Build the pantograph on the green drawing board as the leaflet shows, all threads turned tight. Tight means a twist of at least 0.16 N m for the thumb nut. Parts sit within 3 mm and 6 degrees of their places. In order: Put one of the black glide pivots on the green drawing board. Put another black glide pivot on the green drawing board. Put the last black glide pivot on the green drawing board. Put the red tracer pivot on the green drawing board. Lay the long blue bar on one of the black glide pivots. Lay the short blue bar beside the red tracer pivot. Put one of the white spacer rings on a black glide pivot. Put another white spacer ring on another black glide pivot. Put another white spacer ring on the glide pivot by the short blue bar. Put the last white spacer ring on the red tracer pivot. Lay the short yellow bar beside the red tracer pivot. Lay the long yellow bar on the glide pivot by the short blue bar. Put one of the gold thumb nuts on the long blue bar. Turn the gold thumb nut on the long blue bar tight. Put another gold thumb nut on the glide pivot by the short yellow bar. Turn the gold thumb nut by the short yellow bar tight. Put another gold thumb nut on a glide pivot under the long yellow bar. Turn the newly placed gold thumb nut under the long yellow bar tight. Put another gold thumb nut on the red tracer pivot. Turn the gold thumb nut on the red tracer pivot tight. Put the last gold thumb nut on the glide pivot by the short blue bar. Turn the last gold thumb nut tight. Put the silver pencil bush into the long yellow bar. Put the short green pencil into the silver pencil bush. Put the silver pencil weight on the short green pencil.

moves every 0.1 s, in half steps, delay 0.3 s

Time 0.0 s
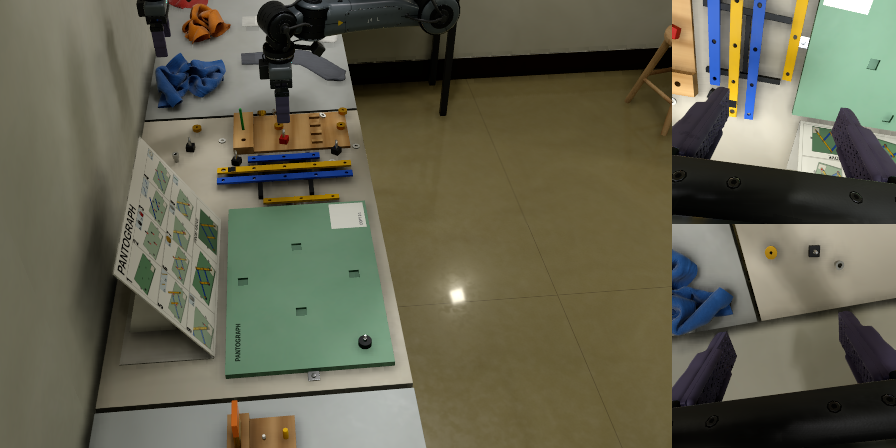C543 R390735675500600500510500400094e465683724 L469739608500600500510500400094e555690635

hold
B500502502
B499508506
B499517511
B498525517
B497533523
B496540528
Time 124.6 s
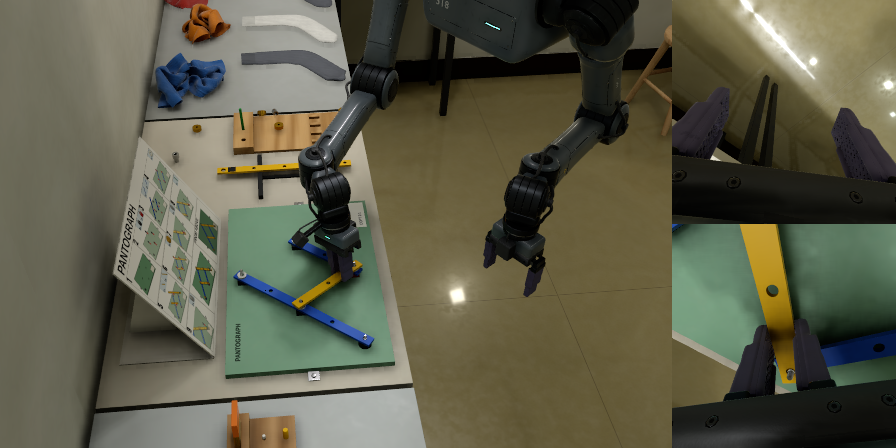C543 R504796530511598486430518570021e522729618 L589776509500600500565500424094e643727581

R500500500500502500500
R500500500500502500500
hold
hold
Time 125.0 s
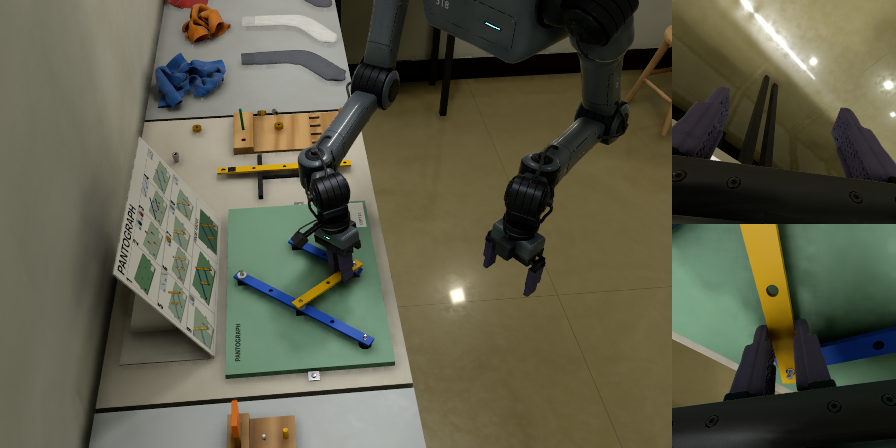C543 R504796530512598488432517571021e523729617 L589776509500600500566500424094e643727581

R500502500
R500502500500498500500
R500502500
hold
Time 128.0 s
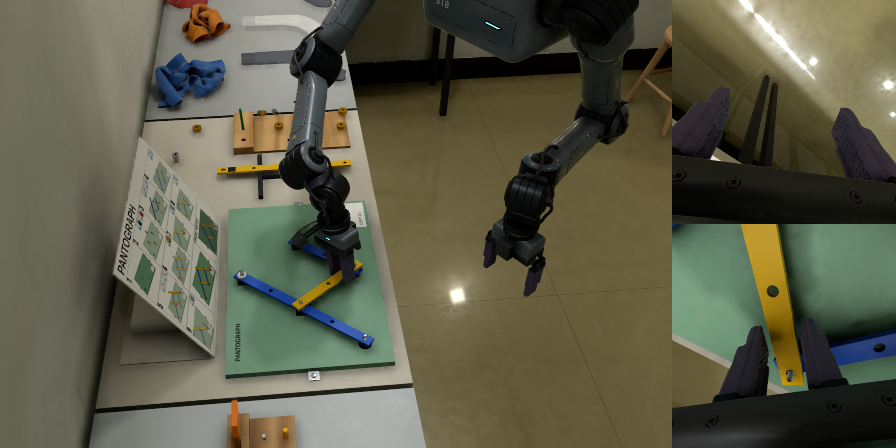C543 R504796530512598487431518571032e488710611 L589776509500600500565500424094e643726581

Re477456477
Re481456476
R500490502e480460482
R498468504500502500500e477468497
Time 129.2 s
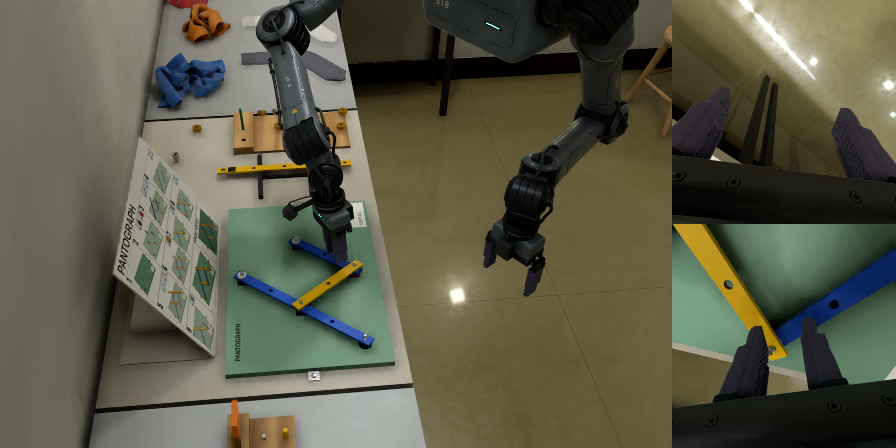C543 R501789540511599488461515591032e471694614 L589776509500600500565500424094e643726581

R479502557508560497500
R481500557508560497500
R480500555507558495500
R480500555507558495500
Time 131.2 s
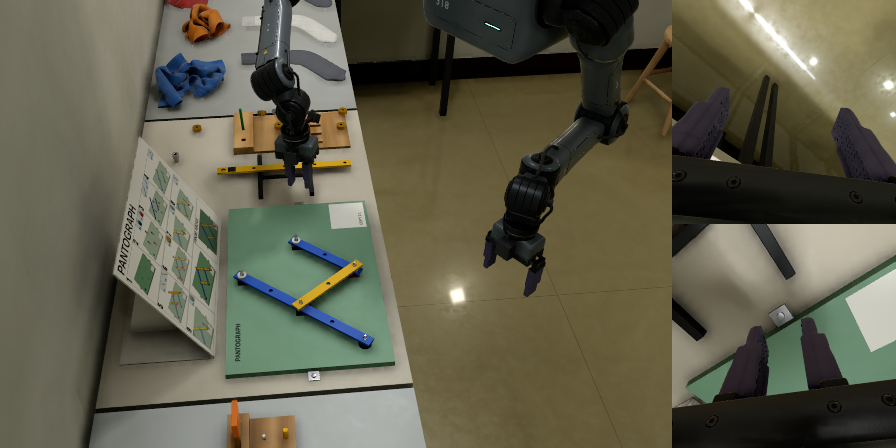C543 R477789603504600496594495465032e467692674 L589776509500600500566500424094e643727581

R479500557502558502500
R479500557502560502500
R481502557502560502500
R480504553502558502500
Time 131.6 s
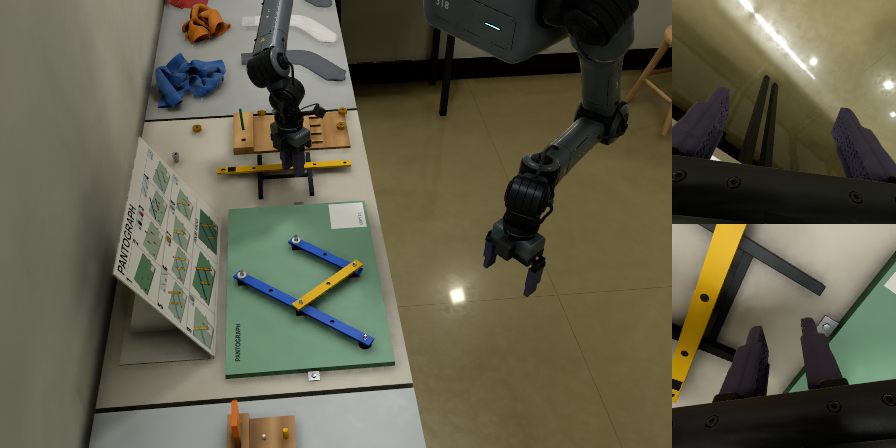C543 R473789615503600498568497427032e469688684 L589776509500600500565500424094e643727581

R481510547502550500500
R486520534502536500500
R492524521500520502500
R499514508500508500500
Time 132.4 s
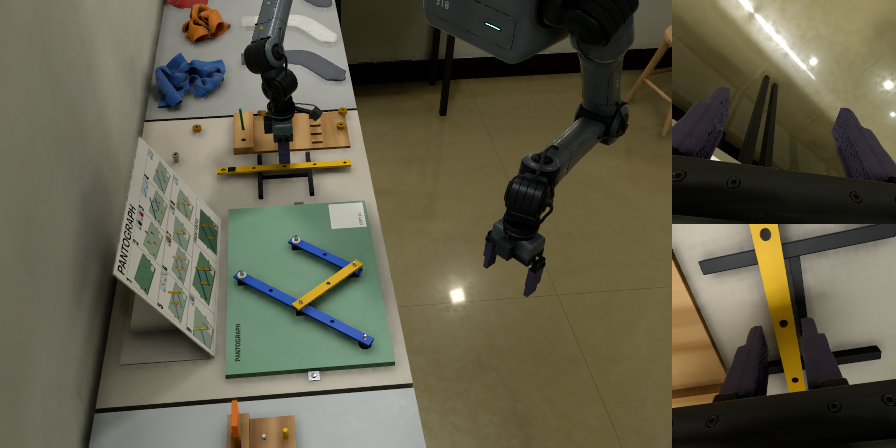C543 R466793633500600500510500400032e473681695 L589776509500600500565500424094e643727581

hold
hold
Re513514506
Re524526511
Re526528511
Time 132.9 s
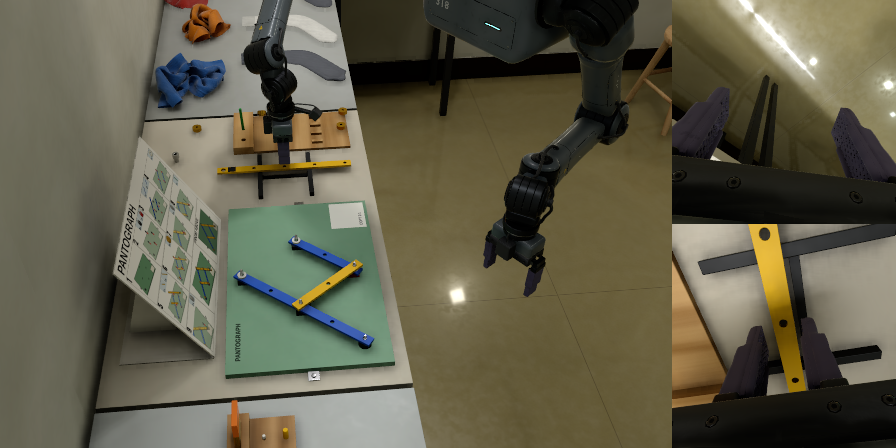C543 R466793633500600500510500400032e473681694 L589776509500600500565500424094e643727581

Re526528511
Re527530509
Re531534508
Re535538508
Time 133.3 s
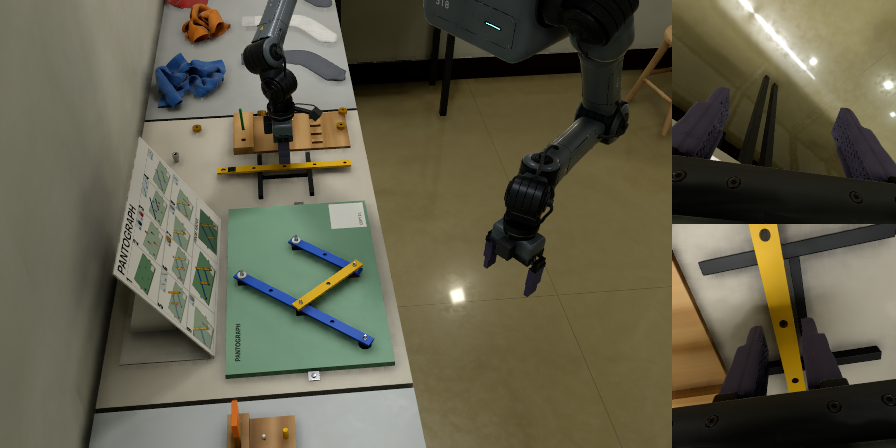C543 R466793633501600500510500400032e477685696 L589776509500600500565500424094e643726581

Re537540506
Re540542501
Re544546499
Re548548494
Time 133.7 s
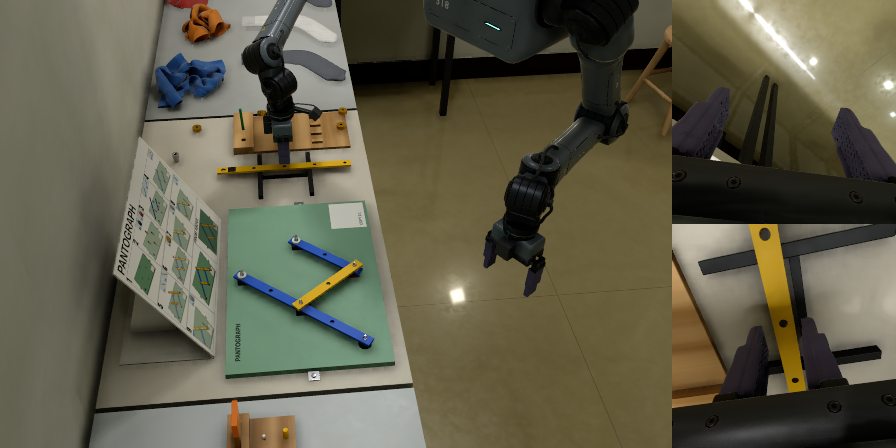C543 R466793633501600500510500400032e484693699 L589776509500600500566500424094e643727581

Re551550490
Re552552484
Re554552477
Re547544476
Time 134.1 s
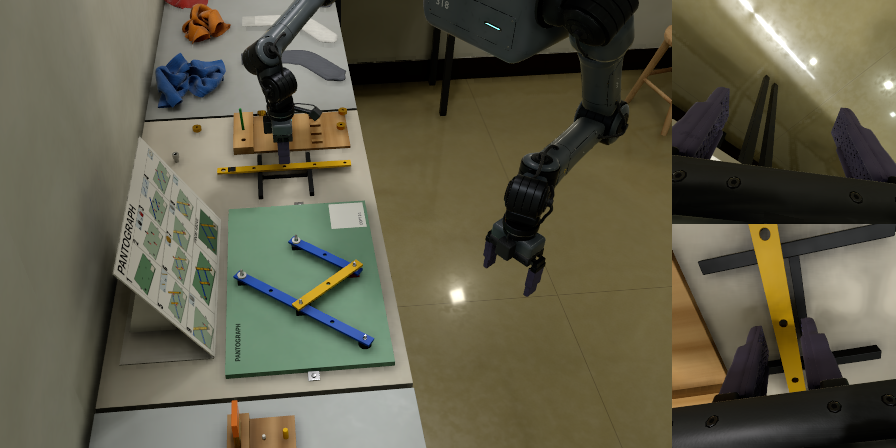C543 R466793633501600500510500400032e493703698 L589776509500600500566500424094e643727581

hold
Re509510493
hold
R500500500
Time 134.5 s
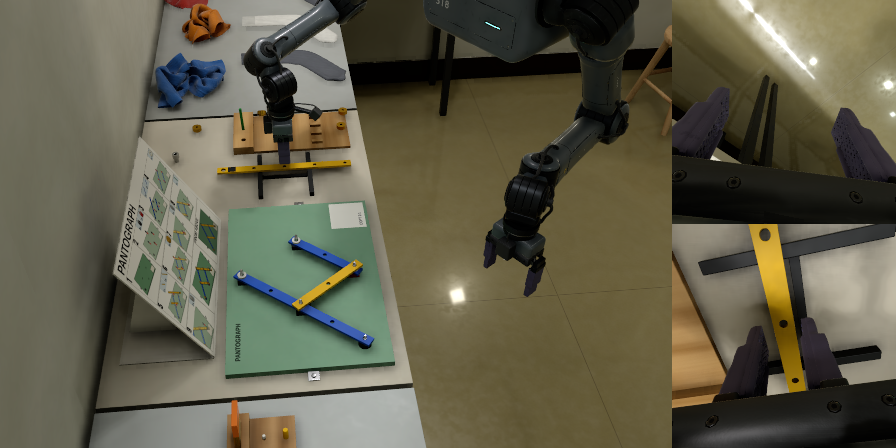C543 R466793633501600499510499400032e505714694 L589776509500600500565500424094e643726581

hold
R500502500
R500518500e497496504
R500536500e491492507
R498538500500500502500e495496505
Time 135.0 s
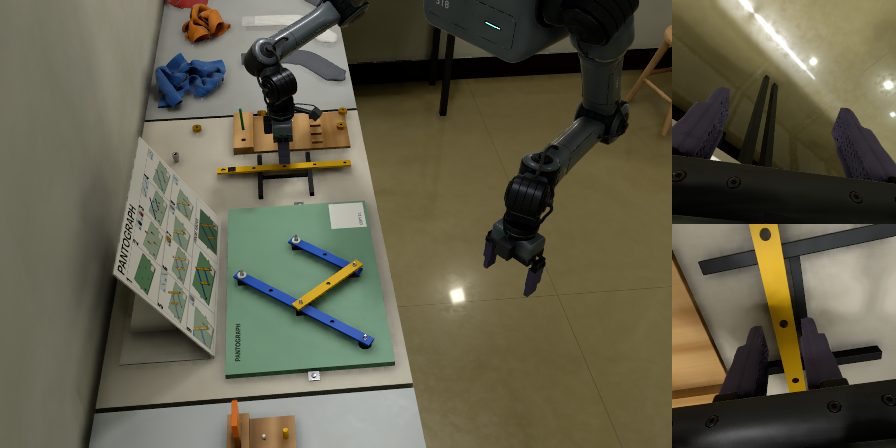C543 R466793633500600500510500400032e506715693 L589776509500600500565500424094e643726581

R498530500
R500518500
hold
R500500500
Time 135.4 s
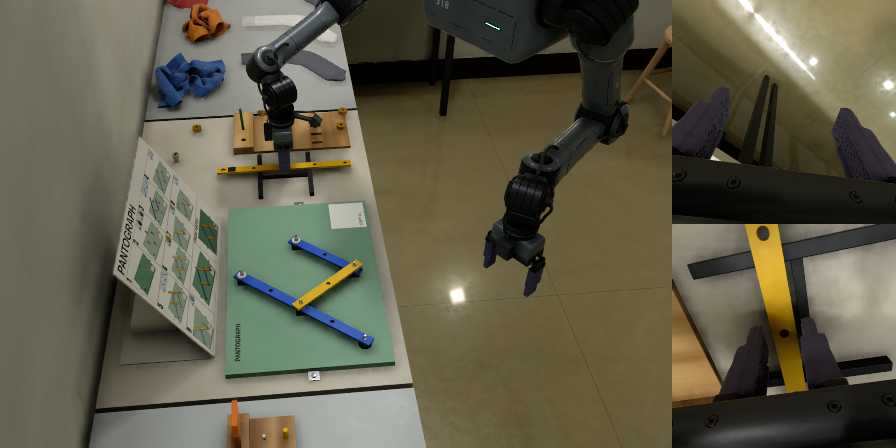C543 R466800633500600500510500400032e505714694 L589776509500600500566500424094e643727581

hold
R500500500500500500468
hold
hold
hold
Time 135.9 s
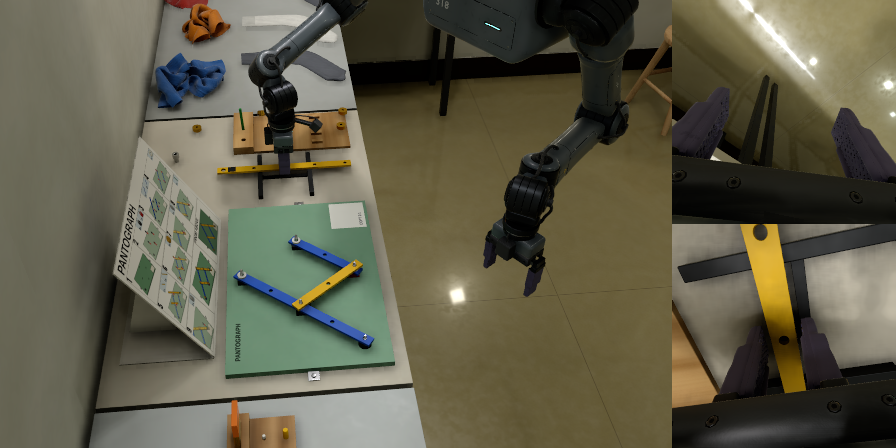C543 R466802633500600500510500400032e506714694 L589776509500600500565500424094e643727581

hold
hold
R500498500
R500478498500498500500e481484508
R500454496500496500500e458464515
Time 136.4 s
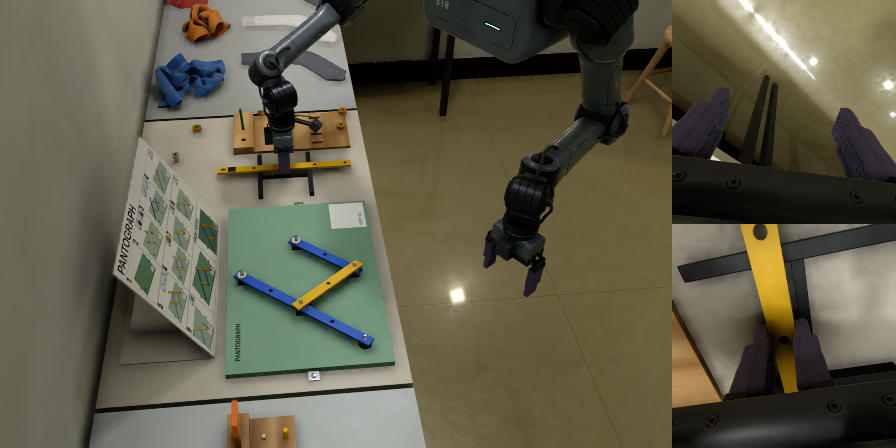C543 R466802633500600500510500400021e506714694 L589776509500600500565500424094e643727581

R501442488500482500500e441452513
R503440477500464498500e434452504
R506458469500456498500e439460491
R506478467500454498500e447470482
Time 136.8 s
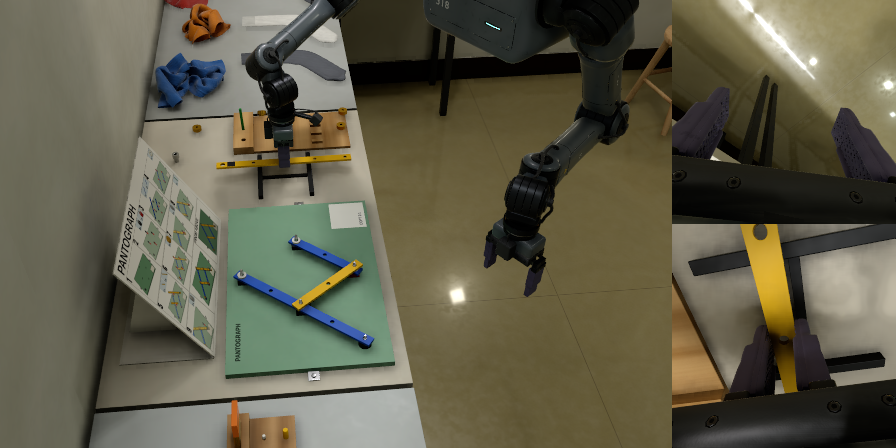C543 R466795632499600500513500401021e501711696 L589776509500600500565500424094e643727581

R506492467500452498500e455478477
R504498467500452500500e461482475
R504500467500452500500e463484474
R504500467500452500500e464484472
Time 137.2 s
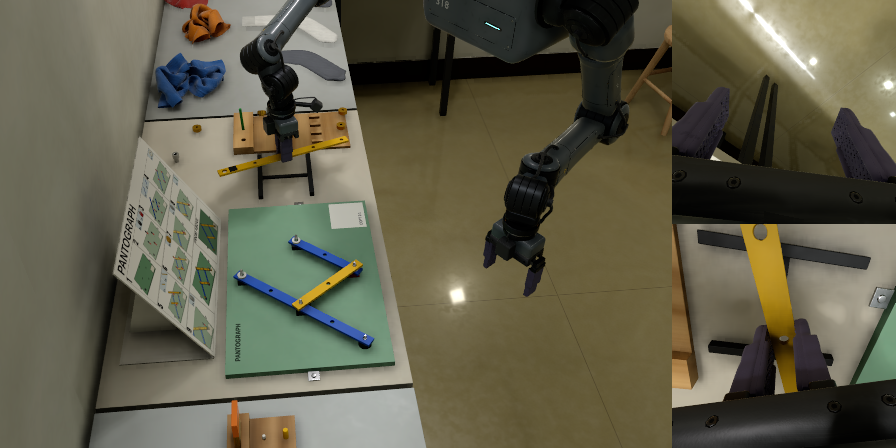C543 R467787626500600500546500411021e488702695 L589776509500600500565500424094e643727581

R504500469500452500500e468486472
R504500467500454500500e470488471
R506500467500454500500e478496470
R506498467500452500500e482500470
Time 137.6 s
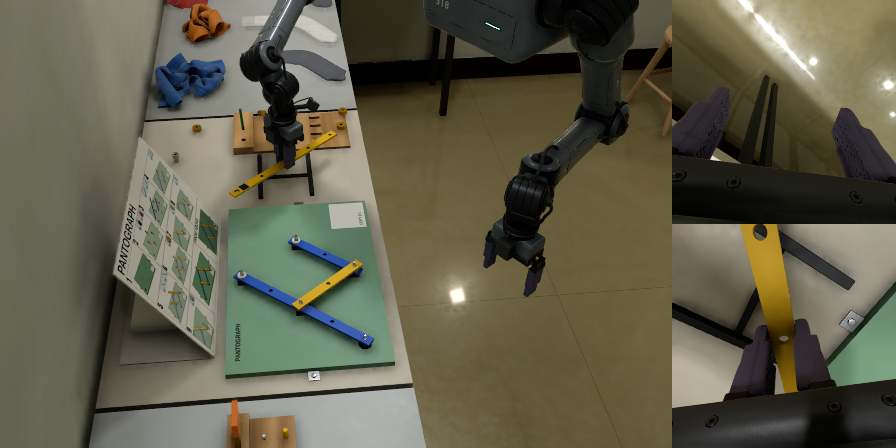C543 R468787618500600500575500434021e480698689 L589776509500600500565500424094e643727581

R504500467500452500500e480498468
R504500467500454500500e482500470
R504498467500454498500e482498468
R506500467500452500500e482494468
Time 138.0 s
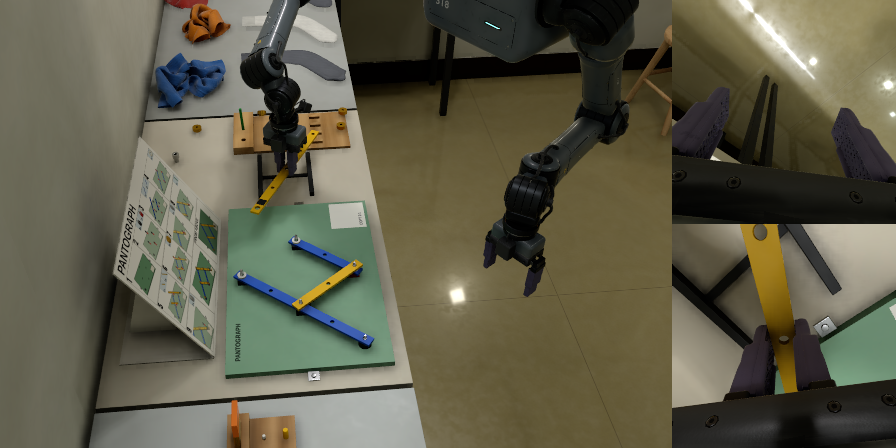C543 R469787611500600500594500466021e474697682 L589776509500600500565500424094e643726581

R504500469500452500500
R504500467500454500500
R504500467500454500500e486498467
R506498467500452500500e482490464
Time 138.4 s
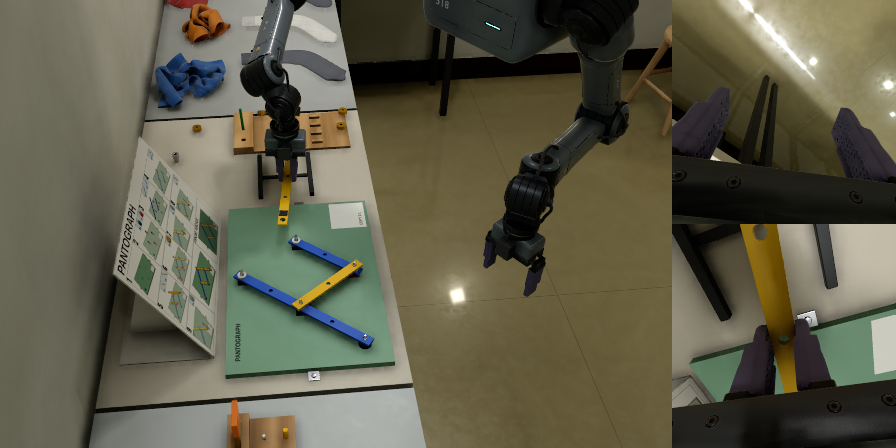C543 R470787604500600500600500503021e470696675 L589776509500600500565500424094e643727581

R504498467500452500500
R504500467500454500500
R504500469500454500500
R504500467500452500500e490496467
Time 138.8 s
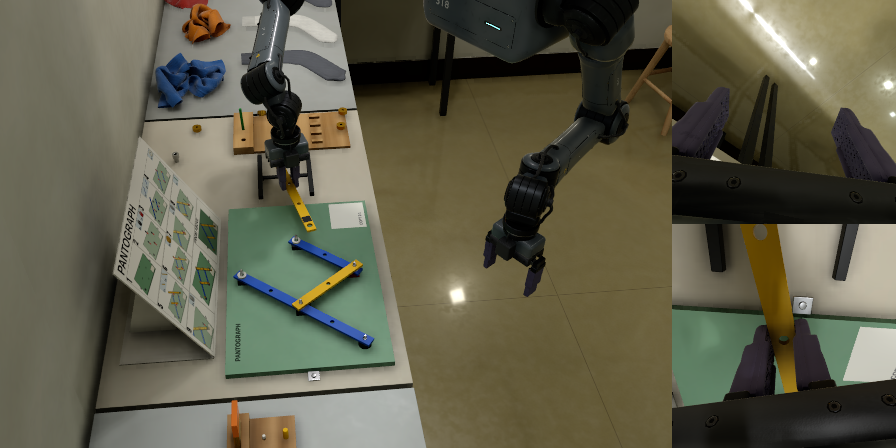C543 R471787597500600500592500539021e467695667 L589776509500600500565500424094e643726581

R504500467500452500500e483486462
R504498467500454500500e487488463
R506498467500454500500e494496466
R506500467500452500500
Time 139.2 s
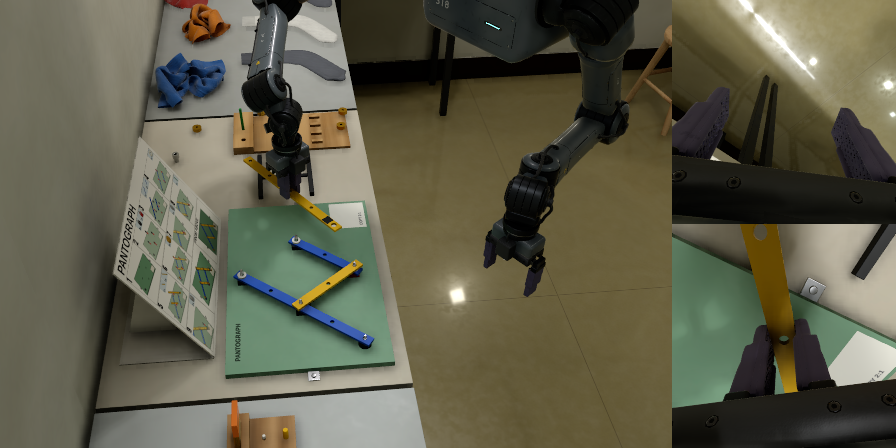C543 R472787589500600500571500570021e466696659 L589776509500600500565500424094e643726581

R504502469500452500500
R504500467498454500500
R506500467500454500500
R504498467500452500500
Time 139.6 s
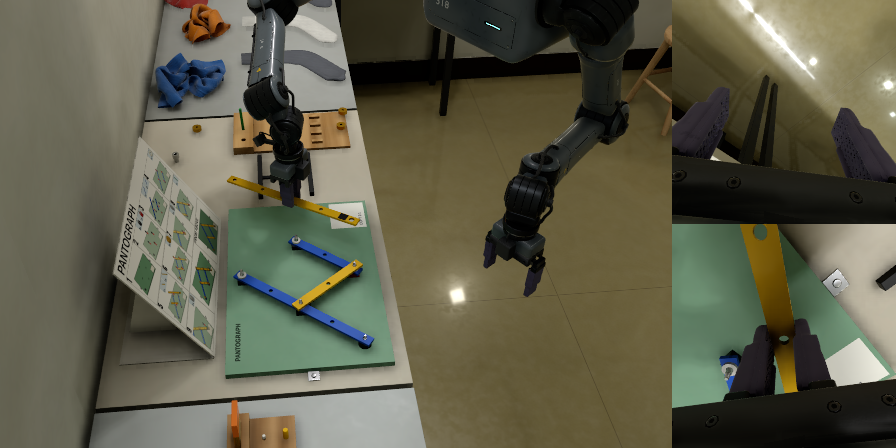C543 R474787582500600500541500591021e464694651 L589776509500600500565500424094e643726581

R504498467500452500500
R504500469500452500500
R504500469500454500500
R506500467500454500500
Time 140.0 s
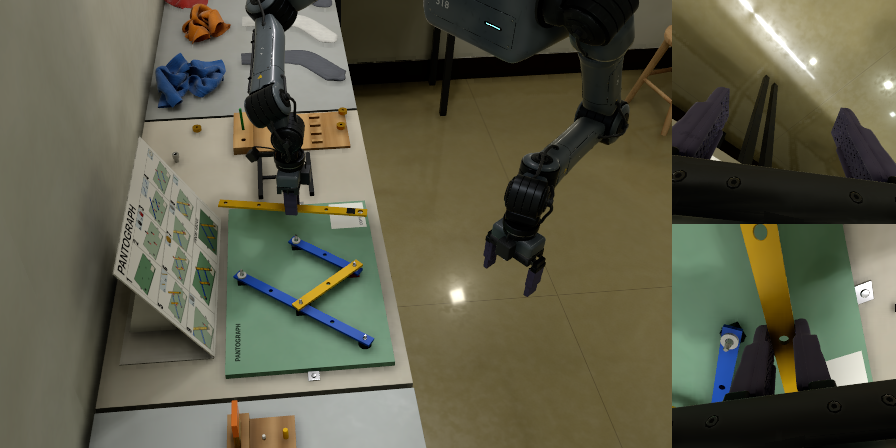C543 R475787575500600500505500600021e463694644 L589776509500600500565500424094e643726581

R506500467500452500500
R504500467500452500500
R504500467498454500500
R504502469498456500500
